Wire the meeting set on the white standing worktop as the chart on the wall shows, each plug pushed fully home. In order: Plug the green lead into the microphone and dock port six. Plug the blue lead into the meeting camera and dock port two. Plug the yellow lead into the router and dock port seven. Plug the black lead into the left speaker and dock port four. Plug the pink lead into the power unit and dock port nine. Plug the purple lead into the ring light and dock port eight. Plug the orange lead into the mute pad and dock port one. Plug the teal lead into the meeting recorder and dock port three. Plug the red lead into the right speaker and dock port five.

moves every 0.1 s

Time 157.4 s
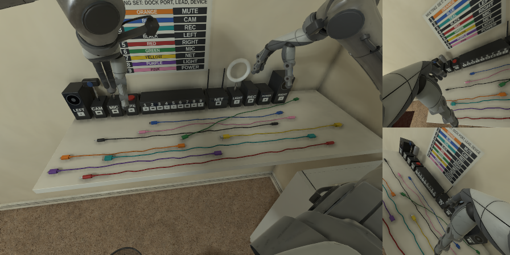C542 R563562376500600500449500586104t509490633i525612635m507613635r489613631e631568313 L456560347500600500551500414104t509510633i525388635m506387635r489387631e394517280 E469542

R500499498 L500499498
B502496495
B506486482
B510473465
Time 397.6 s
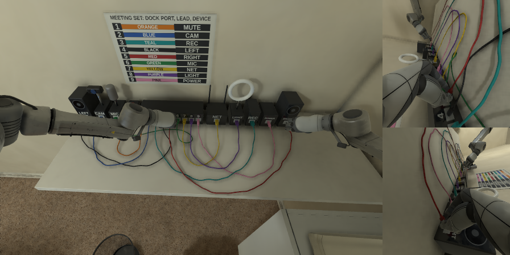C547 R617651385502577564400500504000t516539635i517562636m507547571r489545563e643589272 L475651391502577564400500503000t517461634i517438637m507453571r489455563e388570315 E500547

R499498500499499500500t500509498
R499496502498498500500t500509498
R499496503t500509498
R499497503499500500500t500509497
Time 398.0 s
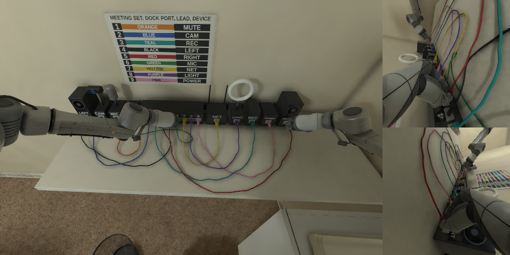C547 R617650386501578563400500502000t516539635i517562636m507547571r489545563e642589274 L475651391502577564400500503000t517461634i517438637m507453571r489455563e388570315 E500547

R499499502499500500500t500509497
R499498502t500509497
R499499502t500509498
R499499503t500509498
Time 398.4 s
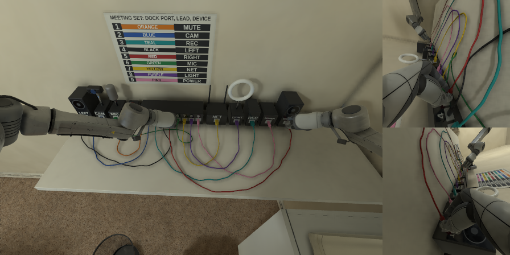C547 R617650388501578562400500502000t516539635i517562636m507547571r489545563e641589276 L475651391502577564400500503000t517461634i517438637m507453571r489455563e388570315 E500547

Rt500509498
R499498500t500509497
Rt500509497
Rt500509497
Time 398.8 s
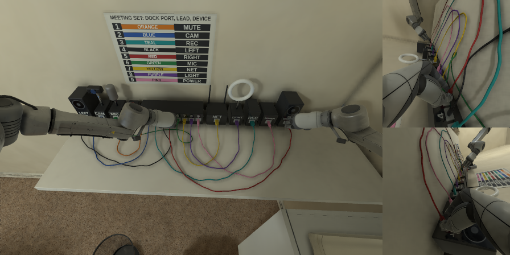C547 R618650388501578562400500502000t516539635i517562636m507547571r489545563e641589277 L475651391502577564400500503000t517461634i517438637m507453571r489455563e388570315 E500547

Rt500509498
Rt500509498
Rt500509498
R498498499t500509497
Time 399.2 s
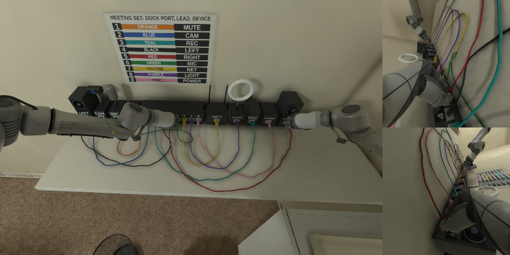C547 R617650388501578562400500502000t516539636i517562636m507547571r489545563e641589277 L475651391502577564400500503000t517461634i517438637m507453571r489455563e388570315 E500547

Rt500509497
Rt500509497
Rt500509497
Rt500509498
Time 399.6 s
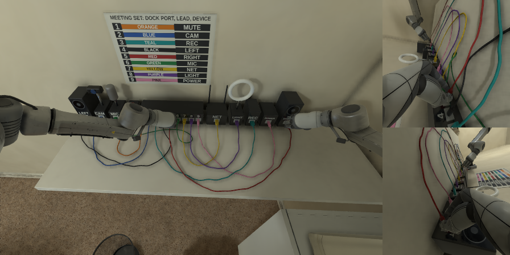C547 R617650388501578562400500502000t516539635i517562636m507547571r489545563e641589277 L475651391502577564400500503000t517461634i517438637m507453571r489455563e388570315 E500547

Rt500509498
Rt500509498
R499499500t500509497
Rt500509497
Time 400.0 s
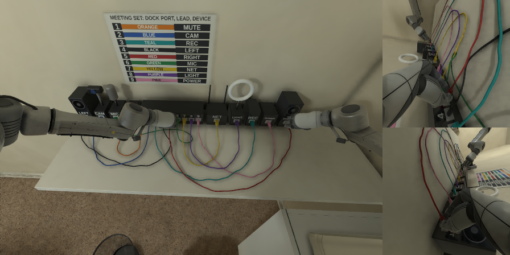C547 R617650389501578562400500502000t516539635i517562636m507547571r489545563e641589277 L475651391502577564400500503000t517461634i517438637m507453571r489455563e388570315 E500547

R499498501t500509497
R499498501t500509498
Rt500510498i502490497
R499499501t500511497i502489496m500501499r500500499
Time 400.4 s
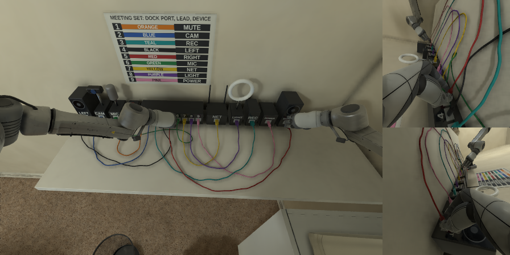C547 R617650389501578562400500502000t516539636i517562636m507547571r489545563e640589278 L475651391502577564400500503000t517461634i517438637m507453571r489455563e388570315 E500547

R499499502t500513496i502487496m500501498r500501498
R499499502t500514496i502486495
Rt500515495i502485494m500500498
R499498502t500516495
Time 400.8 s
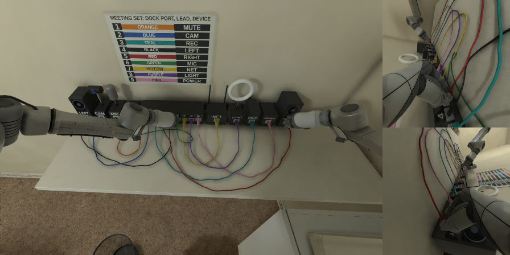C547 R617650390501578562400500502000t517539635i517561636m507548569r489546561e640589278 L475651391502577564400500503000t517461634i517438637m507453571r489455563e388570315 E500547

Rt500516495r500500499
R500499502t500516495
Rt500516495
Rt500516495
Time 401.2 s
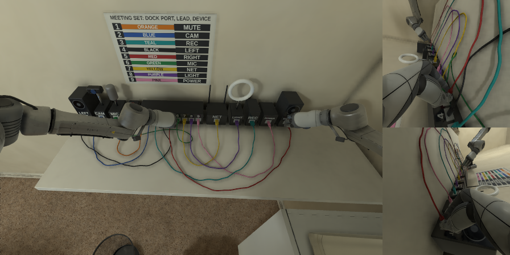C547 R617650390501578562400500502000t517539635i517561635m507548568r489546560e640589279 L475651391502577564400500503000t517461634i517438637m507453571r489455563e388570315 E500547

Rt500516495
Rt500510497i502490497
Rt500502499i500498499
Rt500499500i500501500
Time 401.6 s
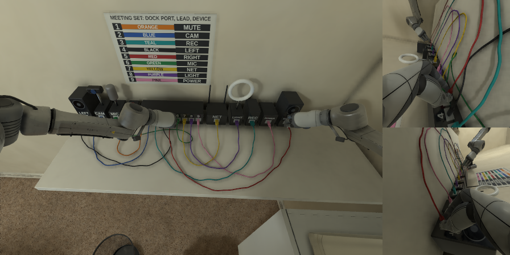C547 R617650390501578562400500502001t516538635i517562636m507548568r489546560e640589279 L475651391502577564400500503000t517461634i517438637m507453571r489455563e388570315 E500547

hold
R499498499t500499500i500501500
hold
Rt499497500i499504500
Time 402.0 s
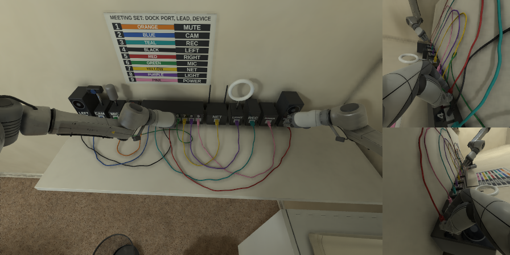C547 R617650390501578562400500502003t516537635i517563636m507548568r489546560e640589278 L475651391502577564400500503000t517461634i517438637m507453571r489455563e388570315 E500547

Rt499496499m500500502r500499504
Rt500498499m500499508r500497507
Rt500500499i500501500m500500506r500497507
R499499498i500499500m499500503r500499506
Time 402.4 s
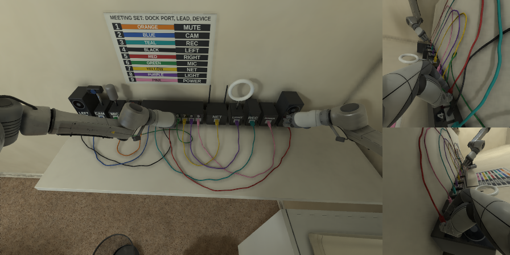C547 R617650390501578562400500502007t516534634i517567636m507548574r489543567e640589278 L475651391502577564400500503000t517461634i517438637m507453571r489455563e388570315 E500547

R499501496502501500500t500501500m499499504r500500504 Lt503493498r500500501
R499502495503502500500
R499502495m500499504r500500502
R498501496m500500503
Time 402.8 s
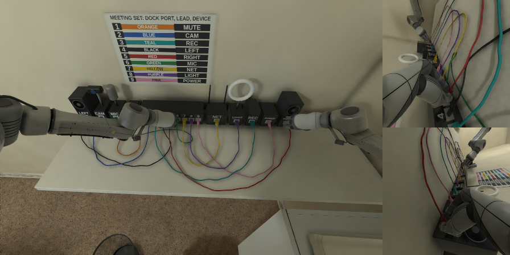C547 R618651389502577564400500504005t516535634i517566636m507546578r489543571e640590276 L475651391502577564400500503000t517461634i517438637m507453571r489455563e388570315 E500547

R499500497 Lt503493498
Lt503493498
Rm500501501 Lt503493498
Lt503493498
Rt500503500i500497500 Lt503493498
Rt501506500i501494500 Lt503493498
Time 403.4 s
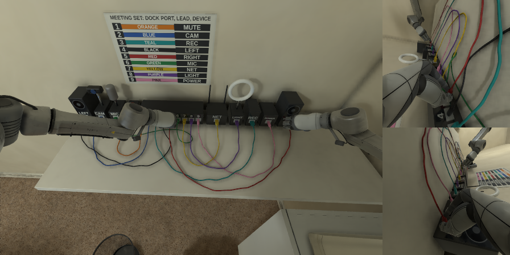C547 R618652389502577564400499504005t516535635i517565636m507547581r489543571e641590276 L475651391502577564400500503000t517461634i517438637m507453571r489455563e388570315 E500547

R499497499i501494500 Lt503493498
Ri500498500 Lt503493498
Rt501511496i502488495m500500499r500500499 Lt503493498
R498499501t503524489i505475488m500500496r500500497 Lt503493498
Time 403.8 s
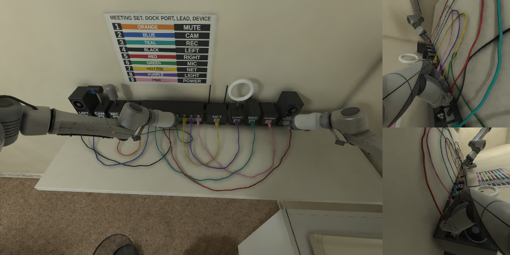C547 R618651389502577564400500504000t517539635i517563636m507547580r489543571e641590276 L475651391502577564400500503000t517461634i517438637m507453571r489455563e388570315 E500547

R498499503t505536482i508464480 Lt503493498
R499499503t504537482m500500496r500500497 Lt503493498
R500499504t504536482m500500497r500500497 Lt503493498
R500499505t504536482m500500497r500500497 Lt503493498
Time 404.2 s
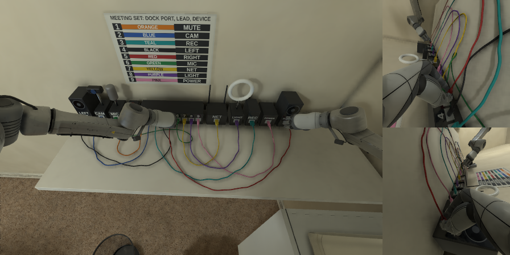C547 R617651390502577564400499503000t517540634i517561635m507547576r489543568e640590277 L475650391502577564400500503000t517461634i517438637m507453571r489455563e388570315 E500547

R500499506t504535482i507465481m500500497r500500497 Lt503493498
R500499507t504535483m500500497r500501497 Lt503493498
R500499508t504535483m500500497r500501497 Lt503493498
R499498509t504534483m500500497r500501497 Lt503493498
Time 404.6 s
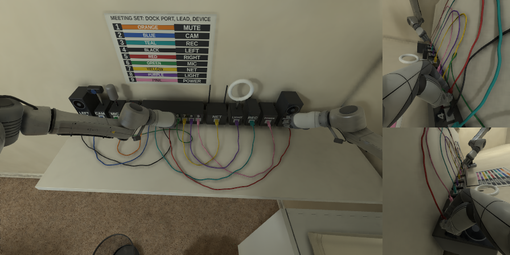C547 R618651392502577564400499503000t517540634i518561635m507548572r489544563e639591279 L475650391502577564400500503000t517461634i517438637m507453571r489455563e388570316 E500547

R499499507t504534482m500500497 Lt503493498
Rt504535482m500500497r500501498 Lt503493498
R499499504t504534483i507464480m500501498 Lt503493498
Rt504534483m500501498r500502499 Lt503493498
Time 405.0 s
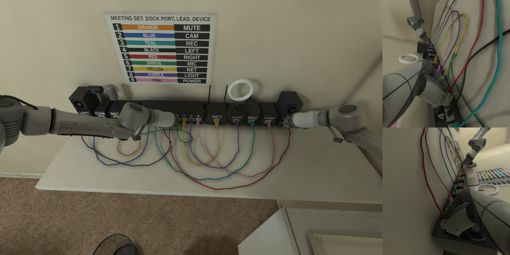C547 R618651392502577564400499503000t517541633i518562635m507548569r489545561e639591280 L475650392502577564400500503000t517461634i517438637m507453571r489455563e388570316 E500547

Rt504534483 Lt503493498
Rt504535482 Lt503493498
Rt504535482 Lt503493498
Rt502524490i504475489 Lt503493498
R499499503t501506498i501494498 L499500500t503493498
R499499501t500499500i499500500 Lt503493498
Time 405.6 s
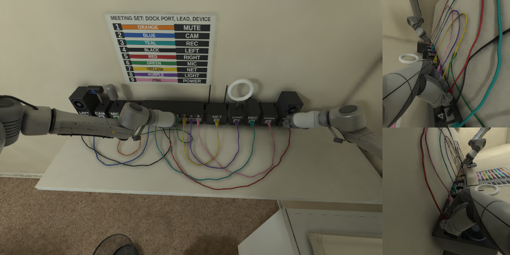C547 R618651392502577564400500503000t517540634i518563636m507549567r489547560e639591279 L475651391502577564400500503000t517461634i517438637m507453571r489455563e388570316 E500547

R499499500i499500500 Lt503493498
R498497498t500499500i499500500 Lt503493498
R498494496i500500499 Lt503493498
R498490493t500497499i500503499 Lt503493498
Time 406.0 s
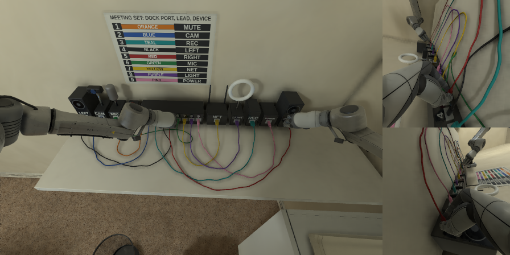C547 R618650390502577564400499504003t516537634i517564635m507549567r489547560e640590277 L475651391502577564400500503000t517461634i517438637m507453571r489455563e388570314 E500547

R498486486t499496499i499505499m500499505r500498504 Lt503493498
R494484480t499496500i499504500r500497507 Lt503493498
R484482475m500499508r500497507 Lt503493498
R471481476500500500500m500500505r500499506 Lt503493498
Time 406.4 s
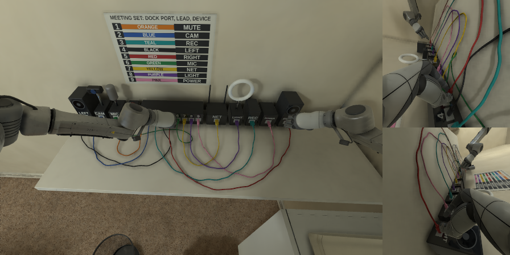C547 R613644383503577564400500504008t516533634i517568635m507547574r489543567e645585271 L475651391502577564400500503000t517461634i517438637m507453571r489455563e388570315 E500547

R458487485t500500501m500501504r500500504 Lt503493498
R449494494m500500502r500500503 Lt503493498
R445498499m500500502 Lt503493498
R445498500m499500502 Lt503493498
